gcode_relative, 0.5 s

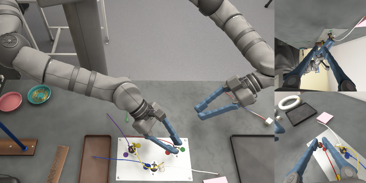R 701 173 54, 58 51 -64, 66 -75 1, 15. L 637 286 111, 1 -85 -53, 95 -15 26, 16. Camera 950 -39 805, -54 17 -82, 30 95 0

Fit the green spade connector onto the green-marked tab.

T1 G91 G1 X-5.7 Y-4.7 Z6.8
T2 G91 G1 X0.0 Y-0.1 Z0.0
